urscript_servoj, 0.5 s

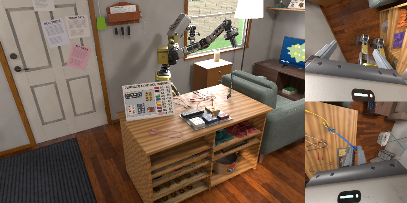R joints 106 -7 48 54 -82 -103 -95, 546 -432 513, 28 -45 -85, 63 -58 52, 11. L joints -3 115 30 128 -54 93 -133, 283 288 349, 0 0 -100, 0 -100 0, 110. Torso joints 362. Base. Camera -98 -2383 990, -4 89 -45, 100 2 -5
servoj([1.8477, -0.1295, 0.8307, 0.9486, -1.4251, -1.7976, -1.6627]) # right
rq_move(230) # right
servoj([-0.0552, 2.0151, 0.5237, 2.2411, -0.9430, 1.6199, -2.3228]) # left
rq_move(0) # left
set_torso([0.362])
set_base([0.000, 0.000, 0.0000])

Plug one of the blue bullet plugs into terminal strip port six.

servoj([2.1440, 0.0476, 0.8952, 0.6392, -1.4113, -1.8502, -1.4169]) # right
rq_move(255) # right
servoj([-0.0537, 2.0192, 0.5273, 2.2358, -0.9370, 1.6235, -2.3249]) # left
set_torso([0.360])
